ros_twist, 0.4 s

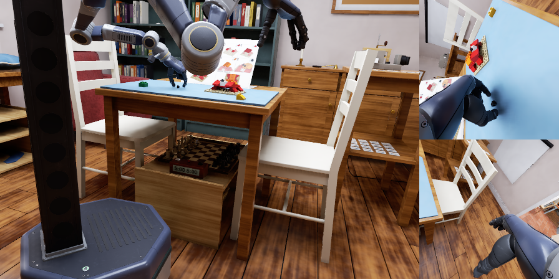R 464 -343 941, 0 0 -100, 97 -26 0, 96, tips 15 -12 123, 21 106 124, 4 106 125, -13 107 122, -28 104 102. L 453 286 749, 26 33 -90, -77 63 1, 19, tips 16 -23 125, 15 -72 125, 7 -43 68, -10 -41 61, -22 -41 55. Base. Camera -161 -979 912, 51 80 -30, 85 -52 5

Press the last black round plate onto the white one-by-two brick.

right_twist: {linear: {x: 0.000, y: 0.000, z: 0.000}, angular: {x: 0.00, y: 0.00, z: 0.00}}
right_gripper: {position: 0.096}
right_thumb: {thumb_x: 0.000, thumb_y: 0.000, thumb_z: 0.000}
right_index: {index_x: 0.000, index_y: 0.000, index_z: 0.000}
right_middle: {middle_x: 0.000, middle_y: 0.000, middle_z: 0.000}
right_ring: {ring_x: 0.000, ring_y: 0.000, ring_z: 0.000}
right_little: {little_x: 0.000, little_y: 0.000, little_z: 0.000}
left_twist: {linear: {x: 0.002, y: -0.001, z: 0.039}, angular: {x: 0.00, y: 0.00, z: 0.46}}
left_gripper: {position: 0.019}
left_thumb: {thumb_x: -0.003, thumb_y: -0.004, thumb_z: 0.000}
left_index: {index_x: 0.001, index_y: 0.012, index_z: 0.003}
left_middle: {middle_x: -0.002, middle_y: -0.004, middle_z: 0.009}
left_ring: {ring_x: 0.000, ring_y: 0.001, ring_z: 0.006}
left_little: {little_x: -0.001, little_y: 0.000, little_z: 0.006}
cmd_vel: {linear: {x: 0.000, y: 0.000}, angular: {z: 0.000}}
